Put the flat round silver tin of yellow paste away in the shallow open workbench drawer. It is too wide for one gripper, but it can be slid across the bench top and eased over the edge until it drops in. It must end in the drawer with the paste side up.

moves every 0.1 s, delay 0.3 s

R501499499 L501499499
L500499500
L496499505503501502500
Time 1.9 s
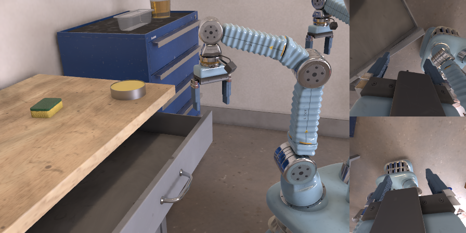C524 R653608636500600500592500539094e687583572 L523608507500600500592500539094e597581505

L490500514507502504500
L484501524512502507500
L477500534517502510500
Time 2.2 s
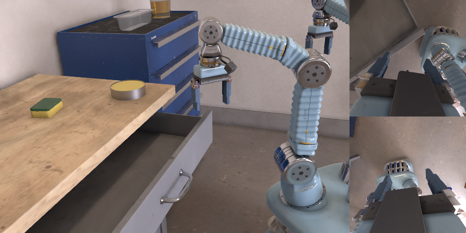C524 R653608636500600500592500539094e687582572 L523608507500600500592500539094e597581505

L472496545522502512500e498500497
L468489555527501514500e497500497
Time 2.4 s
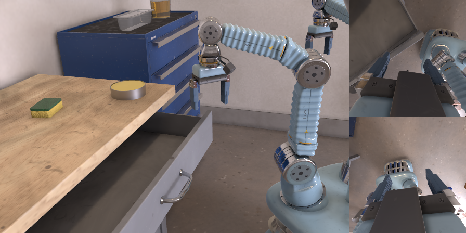C524 R653608636500600500592500539094e687582572 L522608509498600502592501538094e596581504

L466480563532499515500e497501496
L465469566538496514500e496501493
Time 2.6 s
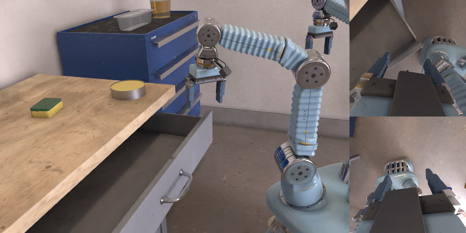C524 R653608636500600500592500539094e687582572 L517609516492599515593502537094e596581503

L465458565542493512500e495501492
L465447560545489510500e495501492
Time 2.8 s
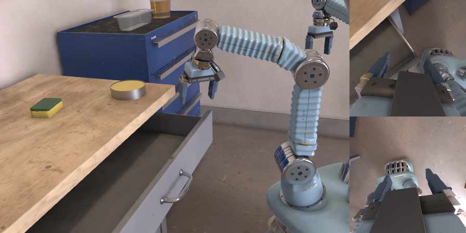C524 R653608636500600500592500539094e687582572 L511608527484594531593504536094e595581503

L464438551549485506500e495502492
L463433537550482502500e494502492
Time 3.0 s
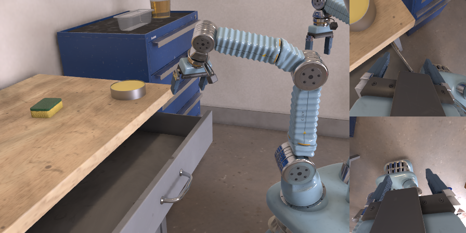C524 R653608636500600500592500539094e687583572 L504602541475581553592504539094e594581501

L461435520550480497500e494501493
L460442505549478492500
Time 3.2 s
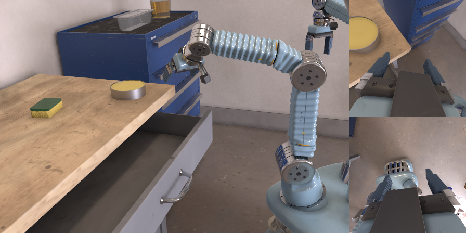C524 R653608636500600500592500539094e687582572 L498596550468567567590499543094e592581500

L458454490548477486500
L459469480544477482500
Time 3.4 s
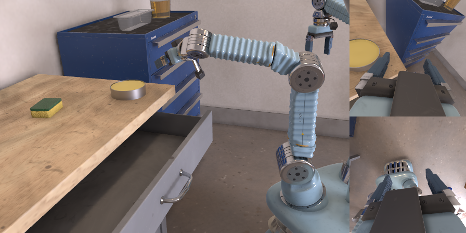C524 R653608636500600500592500539094e687583572 L489580561456534583584481551094e591581499

L460485474541478479500
L464500472537480477500
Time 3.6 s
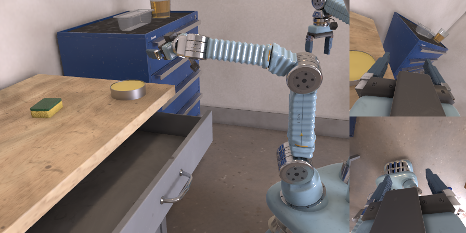C524 R653608636500600500592500539094e687582572 L483571564448515584577465553094e589582498

L469513473532482475500e493502495
L475521476527484476500e494502495
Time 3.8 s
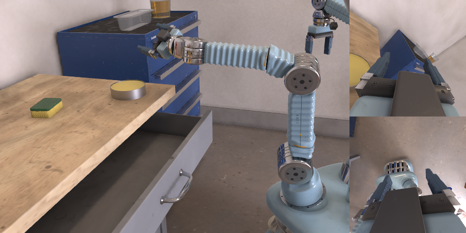C524 R653608636500600500592500539094e687582572 L473562560433492574560435547094e588582497

L482525481522487478500e495502497
L487526486518489480500e496501499
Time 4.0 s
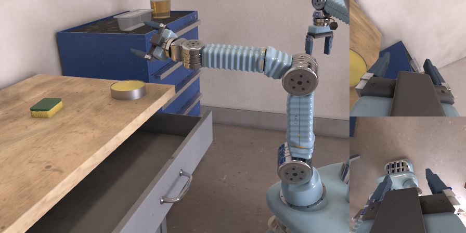C524 R653608636500600500592500539094e687582572 L465562555422486561542416535094e586582496

L492522490514492484500e497500499
L496516494509494489500e498500499
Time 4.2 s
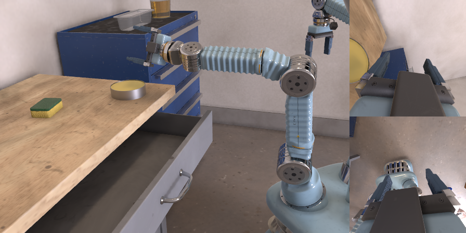C524 R653608636500600500592500539094e687582572 L460566550414490550523405521094e585583495

L499509496505497494500e499500500
L500502499502499497500e499501500
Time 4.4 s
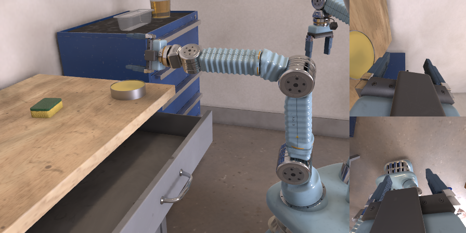C524 R653608636500600500592500539094e687583572 L457572548409497542508401510094e584583494

L501499499
hold
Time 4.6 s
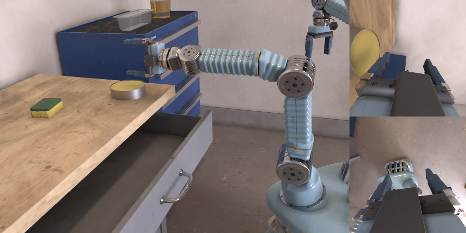C524 R653608636500600500592500539094e687582572 L455576546408502538499400503094e584583494

hold
hold
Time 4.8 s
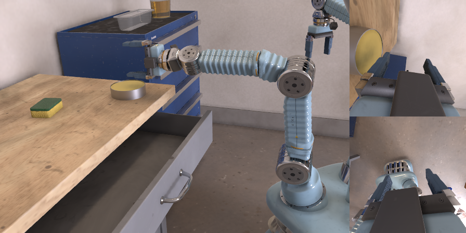C524 R653608636500600500592500539094e687582572 L455577546407503537497400501094e583583494

hold
L501497499
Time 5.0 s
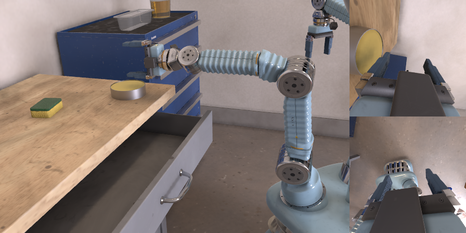C524 R653608636500600500592500539094e687583572 L455577546407504538496400501094e583583494

L502496499
L502496499
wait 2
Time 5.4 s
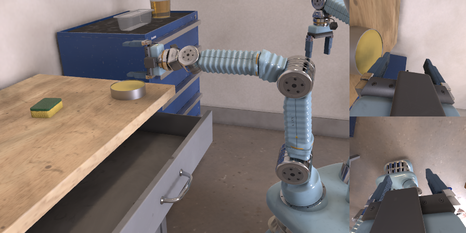C524 R653608636500600500592500539094e687583572 L455577546407504538496400501094e583583494

L493506505
L485514509
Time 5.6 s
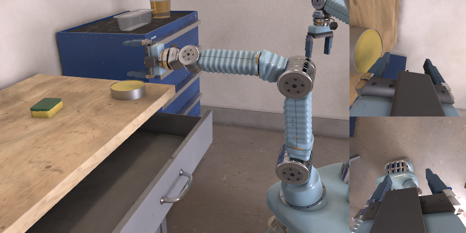C524 R653608636500600500592500539094e687583572 L455577546407504538496400501094e583583494

L484520509
L491517505e498496529
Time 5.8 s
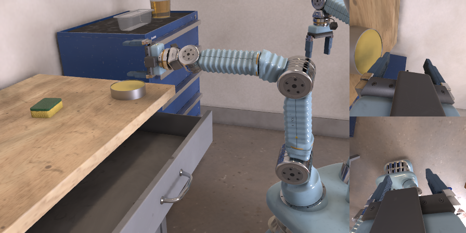C524 R653608636500600500592500539094e687583572 L455577546407504538497400501094e583583494

L497513501e502497521
L500511498e502499513
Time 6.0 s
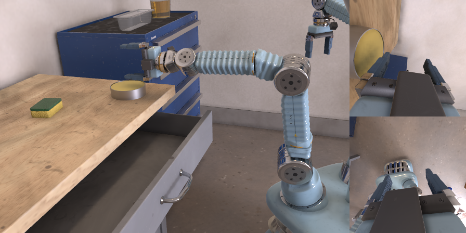C524 R653608636500600500592500539094e687583572 L453580548407504538496400501094e582582498

L504506491e505500501
L508501483e509499493
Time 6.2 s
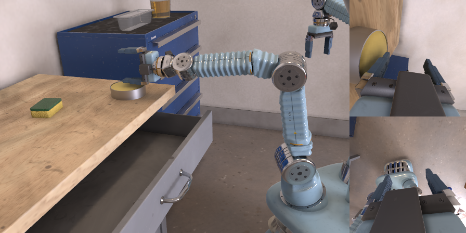C524 R653608636500600500592500539094e687582572 L450584549407504538496400501094e581582504

L512501473e513499486
L513501468e516500484
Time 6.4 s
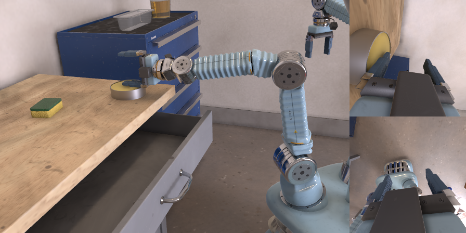C524 R653608636500600500592500539094e687582572 L450586549407503538497400501092e582581507

L515501463e518501483
R500498500 L515501462e518501484
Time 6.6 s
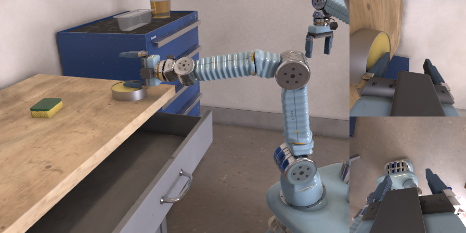C524 R653608636500600500592500539094e687582572 L452586545407503538497400501092e583581506

L516501460
L516502461
